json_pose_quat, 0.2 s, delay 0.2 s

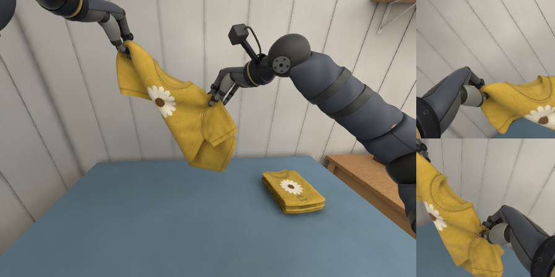R 604 -60 444, 26 54 -80, 92 10 37, 0, tips 16 40 125, 22 55 127, 2 51 127, -13 47 122, -28 49 109. L 615 151 567, 59 -13 -80, -78 18 -60, 0, tips 11 -44 123, 22 -48 125, 4 -53 128, -12 -47 122, -28 -88 110. Base. Head -5 25. Camera 142 -8 538, 90 -8 -42, -9 -100 0
{"right": {"position": [0.604, -0.060, 0.444], "rotation": [0.072, -0.595, -0.738, -0.310], "gripper": 0.000, "thumb": [0.016, 0.040, 0.125], "index": [0.022, 0.055, 0.127], "middle": [0.002, 0.051, 0.127], "ring": [-0.013, 0.047, 0.122], "little": [-0.028, 0.049, 0.109]}, "left": {"position": [0.615, 0.151, 0.567], "rotation": [0.198, -0.591, 0.741, -0.249], "gripper": 0.000, "thumb": [0.011, -0.044, 0.123], "index": [0.022, -0.048, 0.125], "middle": [0.004, -0.053, 0.128], "ring": [-0.012, -0.047, 0.122], "little": [-0.028, -0.088, 0.110]}, "base": [0.000, 0.000, 0.000], "head": [-0.089, 0.437]}

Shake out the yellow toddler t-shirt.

{"right": {"position": [0.609, -0.073, 0.468], "rotation": [-0.032, -0.631, -0.724, -0.277], "thumb": [0.021, 0.084, 0.098], "index": [0.018, 0.026, 0.112], "middle": [0.005, 0.036, 0.118], "ring": [-0.013, 0.048, 0.122]}, "left": {"position": [0.616, 0.157, 0.549], "rotation": [0.202, -0.622, 0.719, -0.236], "thumb": [0.021, -0.081, 0.100], "index": [0.017, -0.024, 0.112], "middle": [0.005, -0.035, 0.118], "little": [-0.027, -0.088, 0.110]}}
